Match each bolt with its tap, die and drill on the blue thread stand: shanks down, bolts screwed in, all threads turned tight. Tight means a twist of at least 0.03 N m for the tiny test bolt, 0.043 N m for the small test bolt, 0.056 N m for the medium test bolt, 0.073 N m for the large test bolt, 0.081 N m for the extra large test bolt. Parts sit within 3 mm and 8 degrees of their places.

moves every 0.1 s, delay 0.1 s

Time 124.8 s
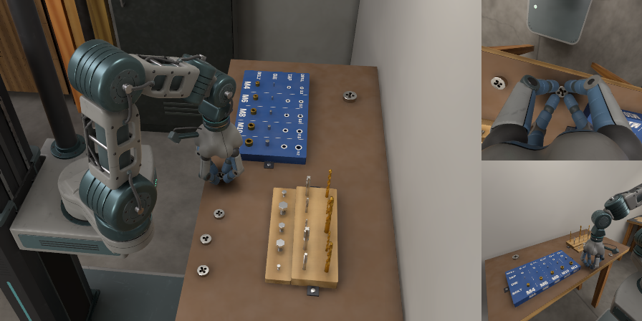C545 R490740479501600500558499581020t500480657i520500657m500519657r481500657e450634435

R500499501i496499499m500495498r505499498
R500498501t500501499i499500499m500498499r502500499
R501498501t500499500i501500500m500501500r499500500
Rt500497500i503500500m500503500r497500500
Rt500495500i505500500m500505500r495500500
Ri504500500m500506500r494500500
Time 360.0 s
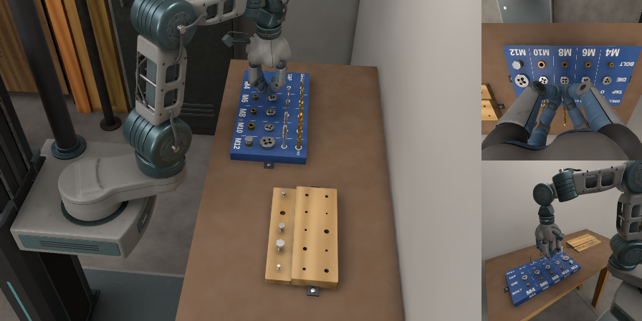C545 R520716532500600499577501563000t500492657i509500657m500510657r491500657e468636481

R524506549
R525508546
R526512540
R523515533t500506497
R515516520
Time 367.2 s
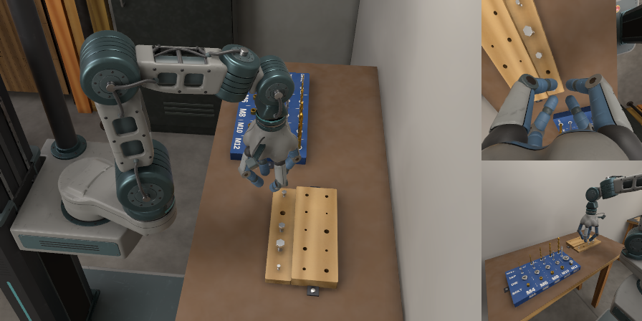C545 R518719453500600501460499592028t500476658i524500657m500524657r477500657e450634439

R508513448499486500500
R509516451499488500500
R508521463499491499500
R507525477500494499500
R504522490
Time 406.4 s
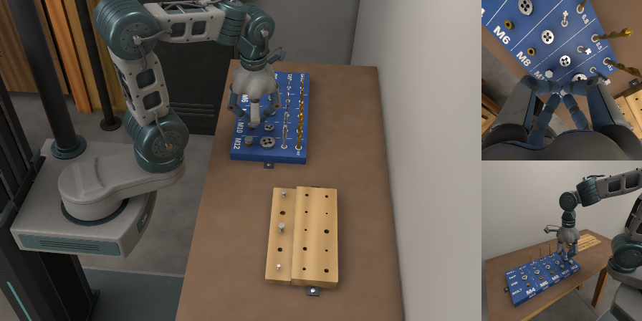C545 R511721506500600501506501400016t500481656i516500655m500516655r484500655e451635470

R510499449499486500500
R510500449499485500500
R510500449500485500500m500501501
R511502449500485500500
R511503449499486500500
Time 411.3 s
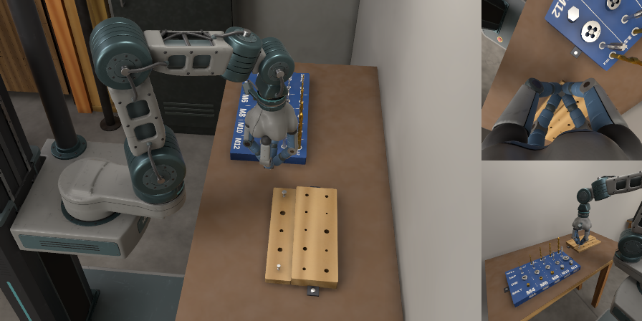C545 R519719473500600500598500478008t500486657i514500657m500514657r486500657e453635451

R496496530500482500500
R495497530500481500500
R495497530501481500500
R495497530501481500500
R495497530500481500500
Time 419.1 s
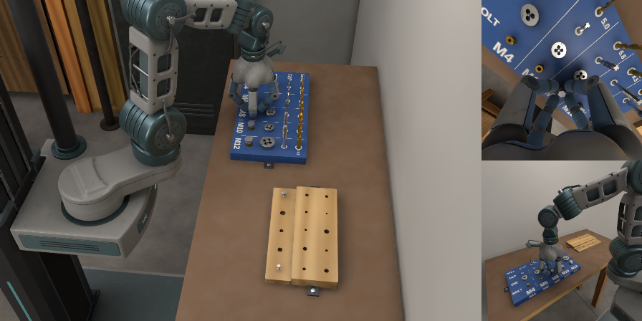C545 R510732532500600500507500400022t500479657i520500657m500520658r480500657e463635488

R500500500500443500500
R500500500500443500500
R500500499500443500500
R500500499500443500500
R500500500500443500500
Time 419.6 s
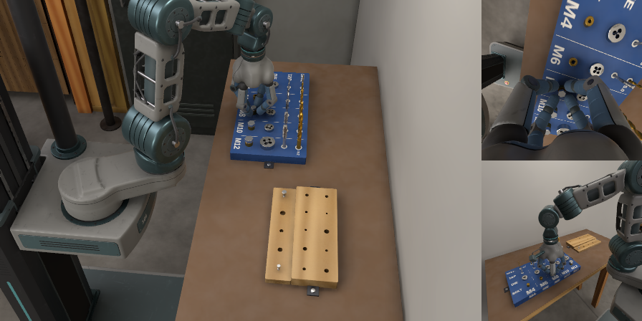C545 R510732532500600500590500456022t500479657i520500657m500520658r480500657e467636484

R500499501500443500500
R500499500500443500500
R500500499500443500500
R500500500500443500500
R500500500500443500500
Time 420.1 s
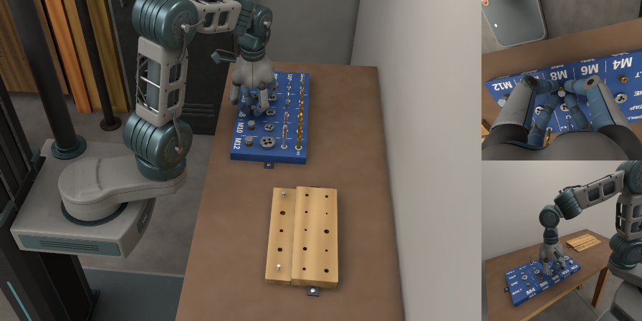C545 R510732532500600500583500556022t500479657i520500657m500520658r480500657e469636481

R500500500500443500500
R500500500500443500500
R500500500500443500500
R500500500500443500500
R500500500500443500500
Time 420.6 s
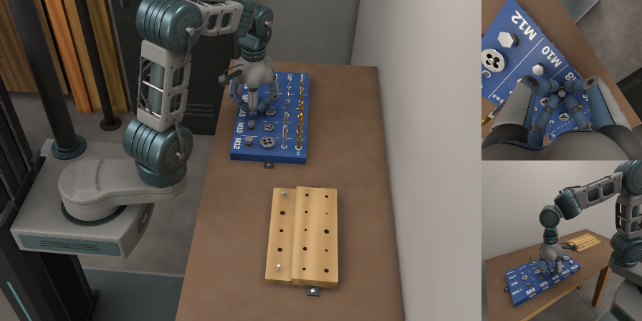C545 R510732532500600500493500600022t500479657i520500657m500520658r480500657e471637479

R499500500500443500500
R500499500500443499500
R500499500500443499500
R500500499500443500500
R500500500500442500500
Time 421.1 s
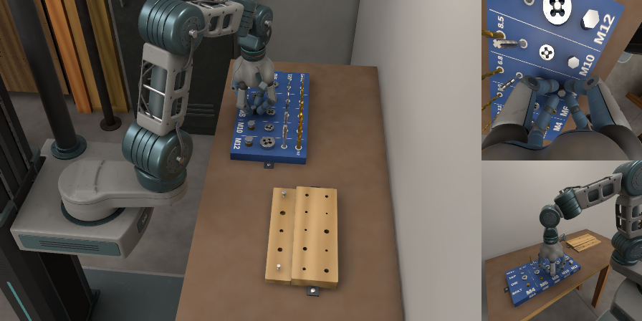C545 R510732532500600500410500544022t500479657i520500657m500520658r480500657e472638478

R500500500500442500500t500505500i495500500m500495500r505500500
R500500500500443500500
R500500500500447500500t500505500i495500500m500495500
R500500499500466500500t500505500i495500500m500495500r505500500
Rt500501500i495500500m500495500r505500500
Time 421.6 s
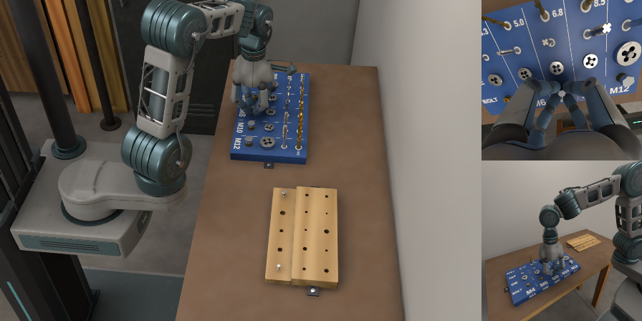C545 R510732532500600500416500446013t500484658i516500657m500516658r484500657e473639478

Rt500501500i499500500m500499500r501500500
R500500500t500505497i494500496m500494496r506500496
Rt500509495i488500493m500488493r512500493
Rt500511494i484500491m500484491r516500491
R500499500501504500500i485500492m500485492r515500492
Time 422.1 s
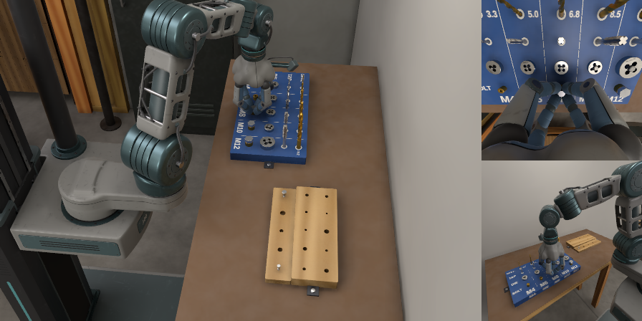C545 R510732532500600500422499437009t500486657i514500657m500514657r486500657e473639477

R500499500501523500500
R500499500500544500500t500508496i488500493m500488493r512500493
R500499500499555500500i490500494m500489494r511500494
R500499500500557500500i488500493m500488493r512500493
R500499500500557500500t500509496i486500493m500486493r514500493
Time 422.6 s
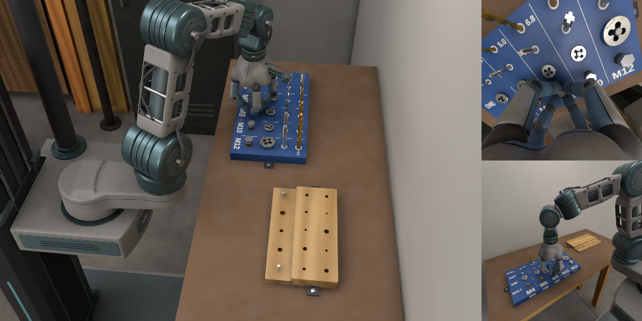C545 R510732532500600500400500495009t500486657i514500657m500514657r486500657e473639478

R500499500500557500500t500510495i485500492m500485492r514500492
R500499500500557500500
R500499500500557500500
R500499500500557500500
R500499500500558500500
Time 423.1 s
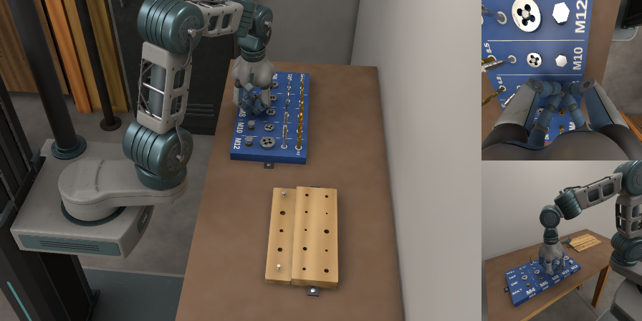C545 R510732532500600500446500584009t500486657i514500657m500514657r486500657e471638479

R500499500500558500500
R500499500500557501500
R500499500500557501500
R500499499500557500500
R500499499500557500500
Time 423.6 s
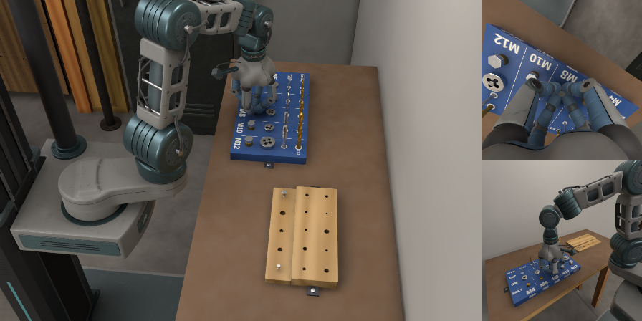C545 R510732532500600500537500593009t500486657i514500657m500514657r486500657e470637481

R500499499500557500500e499499501
R500499500500557500500
R500499500500557500500
R499499500500557500500
R499499500500557500500
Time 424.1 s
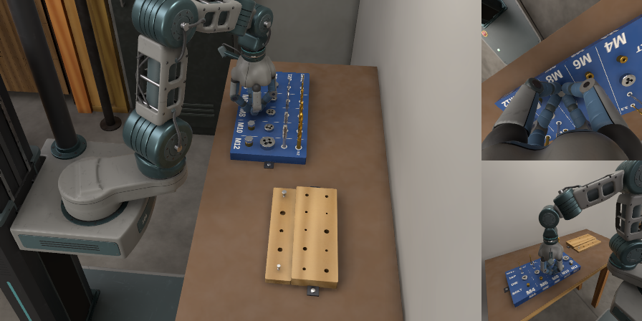C545 R510732532500600500600500505009t500486657i513500657m500514657r486500657e468636482

R500499499500557500500
R500499499500557500500
R499499500500557500500
R499499500500558500500
R500499500500557500500
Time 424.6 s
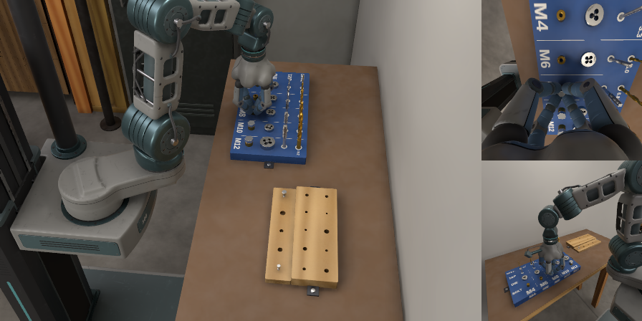C545 R510733532500600500554500416009t500486657i514500657m500514657r486500657e466636485

R500499500500557500500
R500499500500557500500
R499499500500553500500t500507496i489500494m500489494r511500494
R499499500500534499500t500502499i496500498m500496498r504500498
R500499500500513499500t500499500i501500500m500501500r499500500
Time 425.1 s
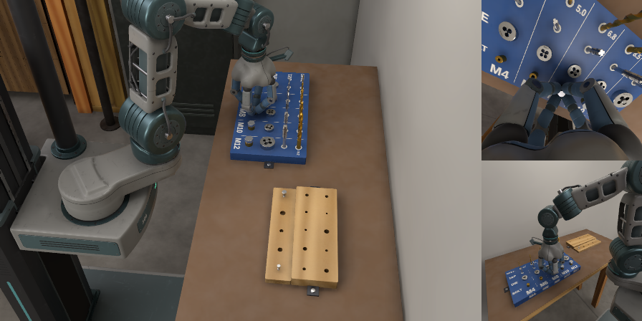C545 R510733532500600500459500409009t500486657i514500657m500514657r486500657e462635489

R500499500500502500500t500497500i503500500m500503500r497500500
Rt500496500i504500500m500504500r495500500
hold
Ri503500500m500503500r498500500
Rt500499500r499500500
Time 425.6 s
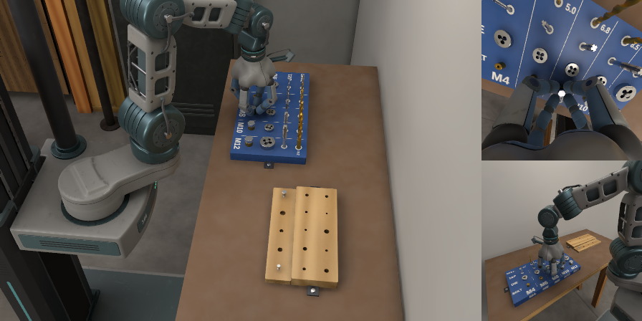C545 R510732532500600500455500411018t500481657i518500657m500518657r481500657e462635489

R500500500500496500500t500499500i502500500m500502500
R500500500500477500500r499500500
R500500500500456500500
R500500499500445500500
R500500499500443500500
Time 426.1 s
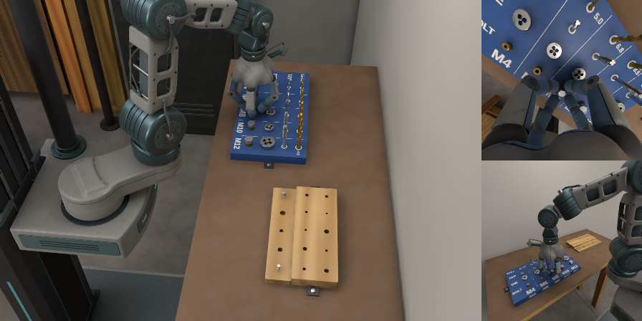C545 R510732532500600500496500400021t500480657i520500657m500520657r480500657e463635488

R500500500500443500500
R500500500500443500500
R500500500500443500500
R500500500500443500500
R500500500500443500500
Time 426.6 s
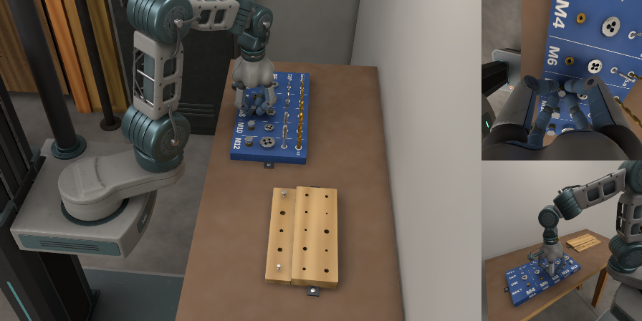C545 R510732532500600500585500447021t500480657i520500657m500520657r480500657e466636485

R500500499500443500500
R500500499500443500500
R500500500500443500500
R500500500500443500500
R500500500500443500500
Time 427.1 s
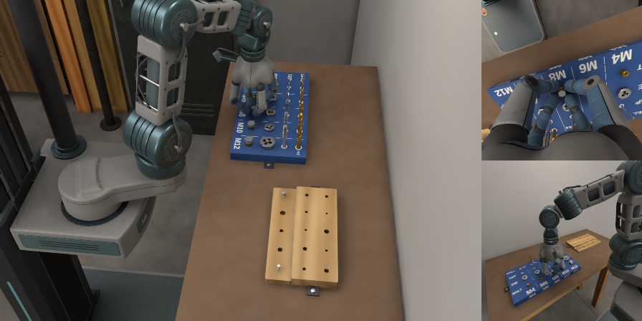C545 R510733532500600500588500547021t500480657i520500657m500520657r480500657e468636482

R500499500500443500500
R500499500500443500500
R500500500500443500500
R500500500500443500500
R500500500499443500500
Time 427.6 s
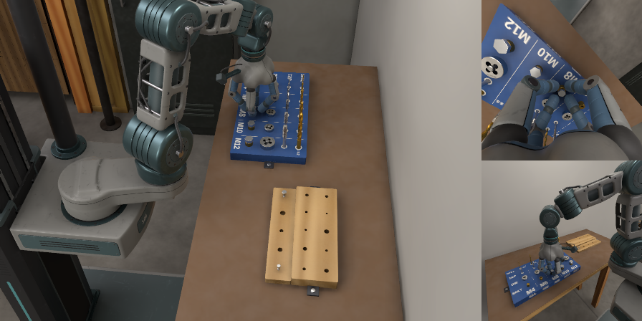C545 R510732532500600500504500600021t500480657i520500657m500520657r480500657e470637480

R500500500500442500500
R500500500500443500500
R500500500500443500500
R499500500500443499500
R500500500500443500500
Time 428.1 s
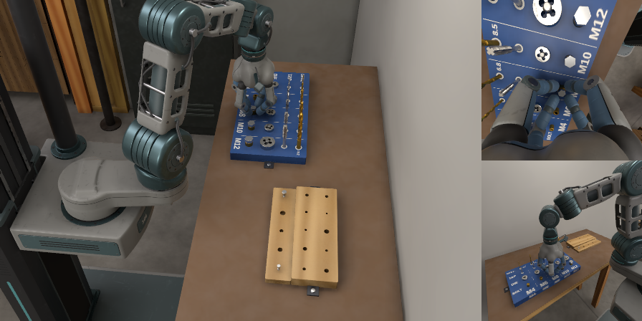C545 R510732532500600500415500553021t500480657i520500657m500520657r480500657e472638479

R500500499500443500500
R500500500500443500500t500505500i495500500m500495500r504500500
R499500500500443500500
R500500500500447500500t500505500m500495500r504500500
R501500500501466500500t500505500i495500500m500495500r504500500
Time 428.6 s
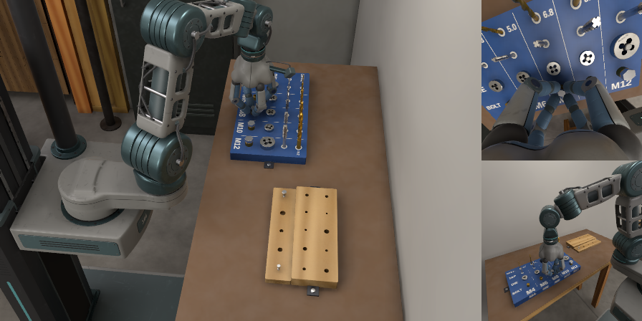C545 R510733532500600499411500454014t500484658i517500657m500517658r483500657e473639478

R500499500501487500500t500500499i495500500m500495500r504500500
Rt500499500i499500500m500499500r504500501
Rt500505498i495500497m500494497r505500498
Rt500510496i489500493m500489493r509500494
Rt500512494i484500491m500484491r514500491
R500500500500504500500m500484491
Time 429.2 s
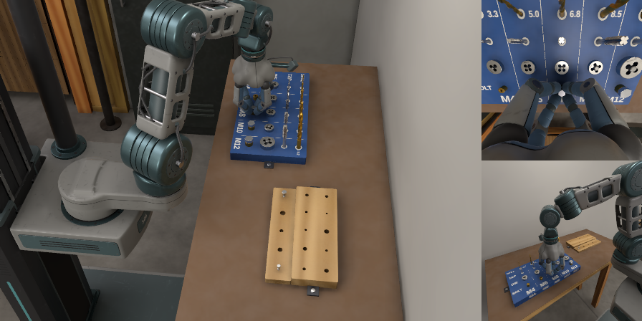C545 R510732532500600500423500437010t500485658i515500658m500515658r486500658e473639477

R500500500500523500500
R500500500500544500500t500510495
R499499500500555500500
R499499500500557500500
R500500500500557500500
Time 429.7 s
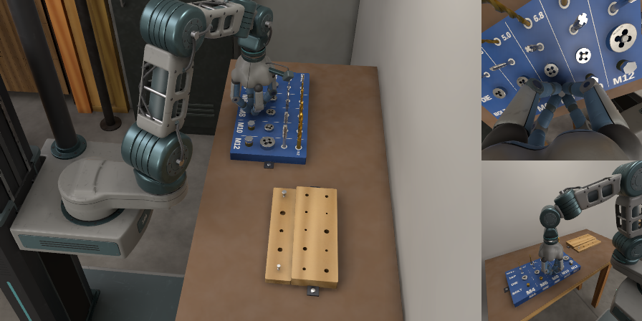C545 R510733532500600500401500485008t500486657i514500657m500514657r486500657e472638478

R500500500500557500500
R500500500500557501500
R500500500500557501500
R500499500500557500500e500500500
R499499500500558500500
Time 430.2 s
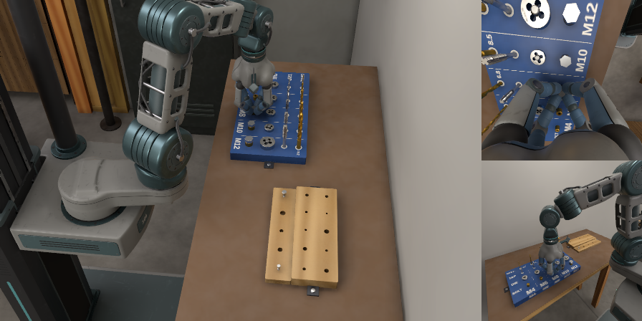C545 R510733532500600500437500578008t500486657i514500657m500514657r486500657e471637479

R500500500500558500500
R500500500500557500500
R500500500500557500500
R500500500500557501500
R500500500500557501500
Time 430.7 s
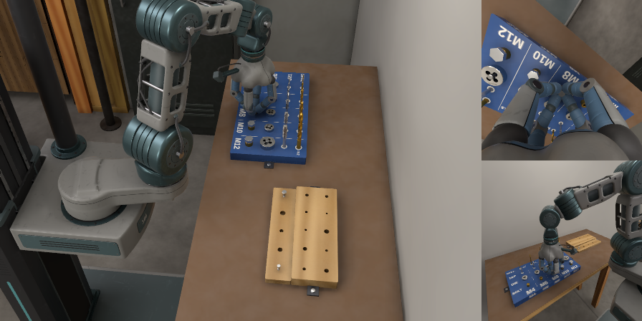C545 R510733532501600500536500593008t500486657i514500657m500514657r486500657e470637480

R500500500500557500500
R500500500500557500500
R500500500500557500500
R500500500500557500500
R500500500500557500500
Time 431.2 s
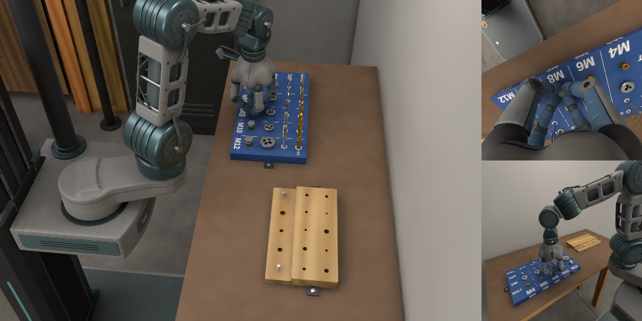C545 R510733532500600500599500515008t500486657i514500657m500514657r486500657e469636482

R500500500500557500500
R500500500500558500500
R500500500500558500500
R500500500500557500500
R500500500500557500500
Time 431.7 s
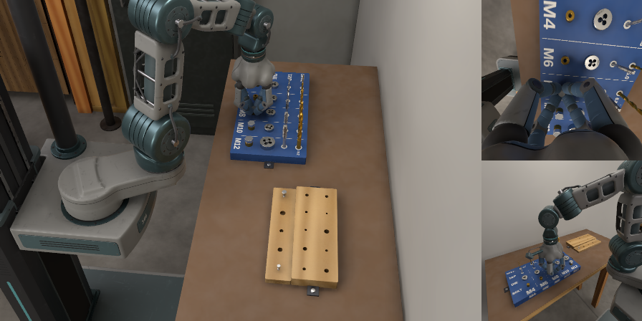C545 R510733532500600500562500422008t500486657i514500657m500514657r486500657e466636485

R500500500500557500500
R500500500500557500500
R500500500500553500500t500507497i489500494m500488494r510500494
R500500500500534500500t500502499i496500498m500496498r504500498
Rt500499500i501500500m500501500r499500500
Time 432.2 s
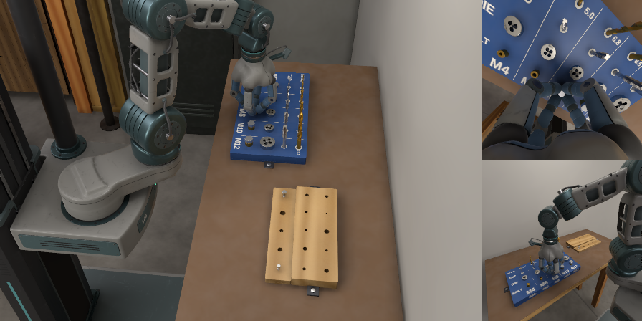C545 R510733532500600500465500406008t500486657i514500657m500514657r486500657e463635489

R500500500499502500500t500497500i503500500m500503500r497500500
Rt500495500i505500500m500505500r495500500
hold
Rr498500500
Rr499500500
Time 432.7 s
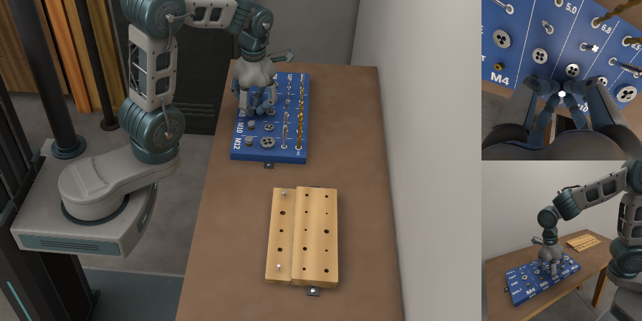C545 R510733532500600500455500411018t500481657i519500657m500519658r481500657e462635489

R500500499500496500500t500499500i501500500m500501500
R500500499500477500500
R500500500501456500500r499500501
R500500500501445500500
R500500500500443500500
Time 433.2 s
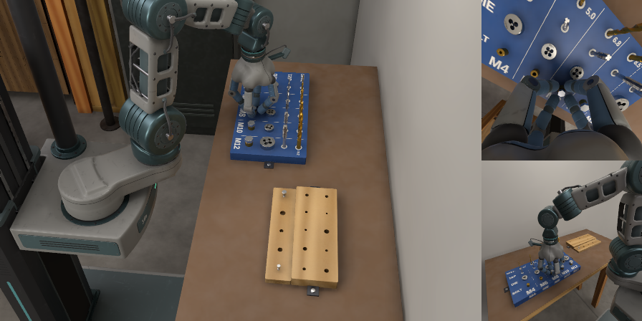C545 R510733532500600500486500401021t500480657i520500657m500520658r480500657e463635488

R500499500500443500500
R500499500500443500500
R500500499500443500500
R500500500500443500500
R500500500500443500500
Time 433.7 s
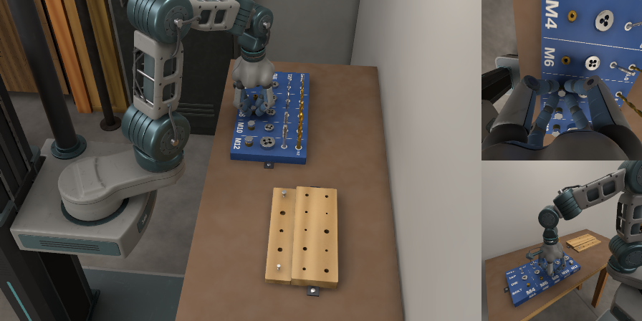C545 R510733532500600500579500438021t500480657i520500657m500520658r479500658e466636485

R500500500500443500500
R500500500500443500500
R500500500500443500500
R500500500500443500500
R500500500500443500500
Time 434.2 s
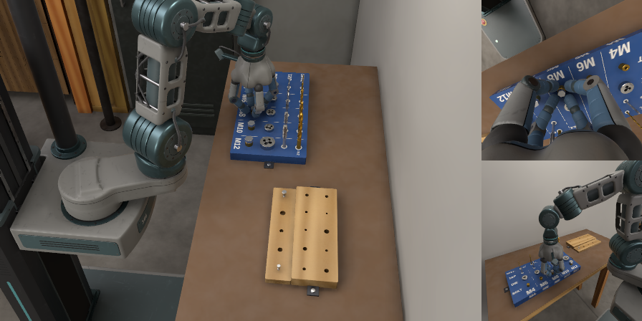C545 R510733532500600500593500537021t500480657i520500657m500520658r479500658e468636482

R500500500500443500500
R500500499500443500500
R500500499500443500500
R500500500500443500500
R500500500500443500500
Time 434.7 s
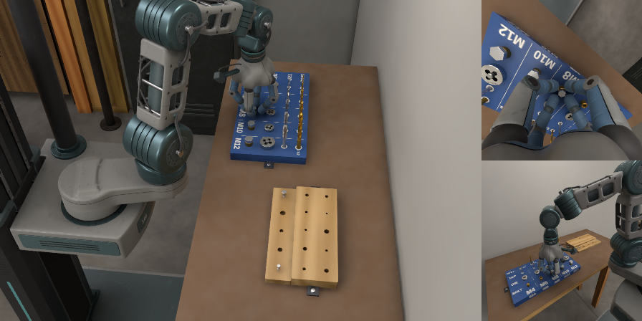C545 R510733532500600500514500599021t500480657i520500657m500520658r479500658e470637480

R500499500500443500500
R500499500500443500500
R500500500500443500500
R500500500500442499500
R499500500500442499500
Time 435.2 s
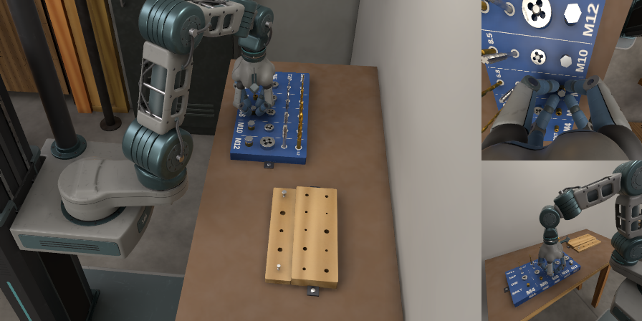C545 R510733532500600500422500562021t500480657i520500657m500520658r479500658e472638479

R499500500500443500500
R500500500500443500500t500505500i495500500m500494500r506500500
R501500500500443500500
R500500499500447500500t500505500i495500500m500494500r506500500
R500500500500466500500t500505500i495500500m500494500r506500500
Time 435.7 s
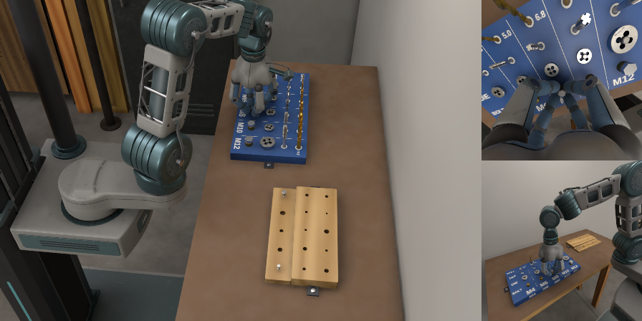C545 R510733532500600500407500463014t500483658i517500657m500517658r483500658e473639478

Rt500501500i498500500m500499499r502500499
Rt500504498i494500497m500493496r507500496
Rt500507495i488500493m500488492r513500492
Rt500509495i487500492m500486492r515500492
Rt500506497i490500495m500489495r512500494
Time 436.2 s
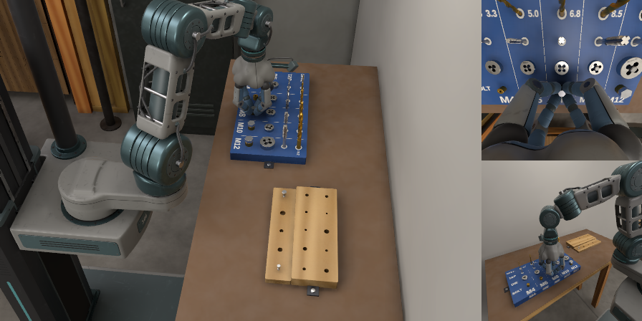C545 R510733532500600500423500437010t500485658i515500658m500514658r485500658e473639478

R500499500500504500500t500507496i488500493m500488494r513500493
R500499500500523500500t500508496i487500493m500487493r514500492
R500500500500544500500
R500500500500555500500i486500493m500486493r515500492
R500499499500557500500t500510495i484500491m500484491r517500491
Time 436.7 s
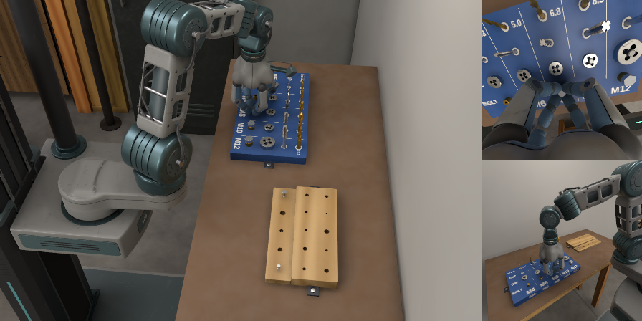C545 R510733532500600500406500465008t500486657i514500657m500514657r486500657e473639478

R500500499500557500500t500511494i482500490m500482490r519500489
R500500500500557500500t500512494
R500500500500557500500
R500500500500557500500r520500489e500501500
R500499500500558500500
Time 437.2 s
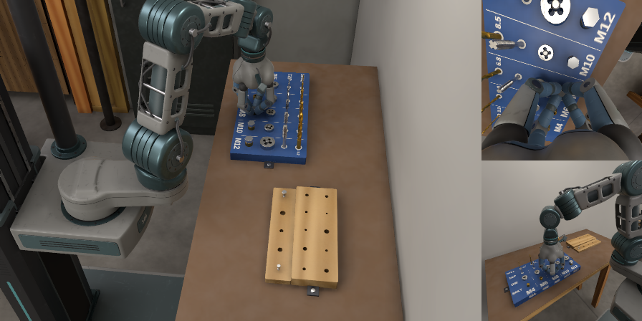C545 R510733532500600500422500563008t500486657i514500657m500513657r486500657e472638479

R500500499500558500500
R500500500500557501500
R500500500500557501500
R499500500500557500500
R499500500500557500500t500511494i481500489
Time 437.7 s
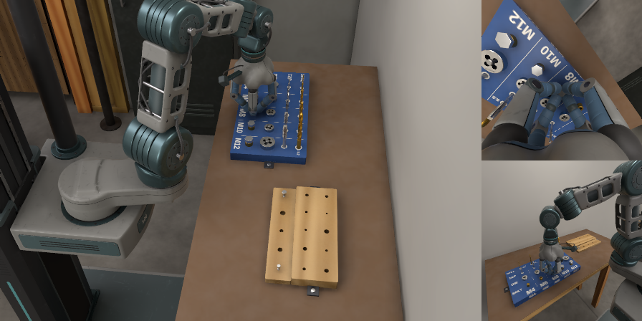C545 R510733532500600500516500599008t500486657i514500657m500513657r487500657e471637480

R499500500500557501500
R500500500500557501500
R500500500500557500500
R499500500500558500500
R500500500500558500500
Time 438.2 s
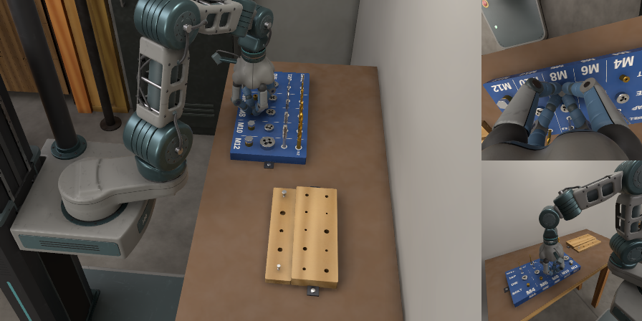C545 R510733532500600500593500536008t500486657i514500657m500513657r487500657e469637482

R500500500500557500500
R500500500500557500500
R500500500500557500500
R500500500500557500500
R500500500500558500500
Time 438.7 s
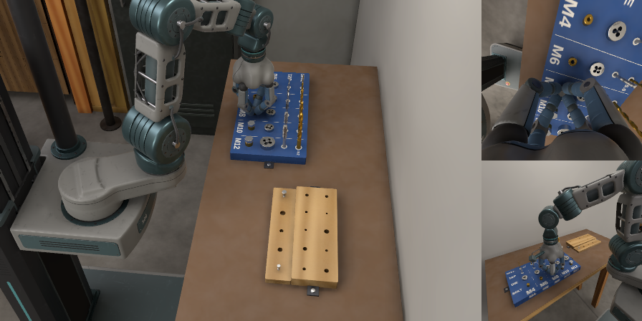C545 R510733532500600500578500437008t500486657i514500657m500513657r487500657e467636484

R500500500500558500500
R500500500500557500500
R500500500500557499500
R500500500500554499500t500508496i486500492m500486493r515500492
R500500500500534500500t500503499i495500498m500495498r505500498
